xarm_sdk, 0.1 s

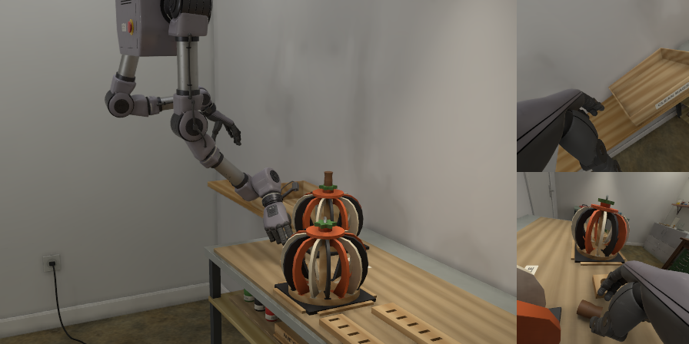R 293 -377 58, 33 -21 -92, -53 -85 0, 36, tips 15 21 124, 23 73 125, 5 73 125, -11 40 66, -27 38 60. L 372 324 259, 0 0 -100, -100 0 0, 96, tips 15 12 123, 26 -105 124, 5 -106 125, -16 -106 122, -40 -102 103. Base. Camera -622 -2018 697, 43 88 -21, 90 -44 0
right.set_servo_cartesian([292.7, -376.5, 58.4, 179.9, -22.6, -32.0])
right.set_gripper_position(321)
right.move_thumb(15.0, 21.4, 124.0)
right.move_index(22.8, 72.9, 125.2)
right.move_middle(5.0, 72.5, 125.0)
right.move_ring(-11.3, 40.2, 66.1)
right.move_little(-27.1, 37.8, 59.8)
left.set_servo_cartesian([371.7, 324.3, 259.2, 180.0, 0.0, -90.0])
left.set_gripper_position(850)
left.move_thumb(15.0, 12.0, 123.1)
left.move_index(25.9, -105.4, 124.4)
left.move_middle(5.0, -106.2, 125.3)
left.move_ring(-16.1, -106.3, 121.7)
left.move_little(-39.7, -102.0, 103.2)
base.move(0.0, 0.0, 0.0)

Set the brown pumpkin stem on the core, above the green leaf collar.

right.set_servo_cartesian([298.4, -378.7, 46.4, 180.0, -23.1, -32.1])
right.set_gripper_position(320)
right.move_thumb(15.1, 21.7, 124.1)
right.move_index(22.8, 72.3, 125.2)
right.move_middle(5.0, 72.7, 125.0)
right.move_ring(-11.3, 40.2, 65.9)
right.move_little(-27.1, 37.7, 60.1)
left.set_servo_cartesian([372.0, 324.2, 259.3, 180.0, 0.0, -90.0])
base.move(0.1, -0.1, 0.0)
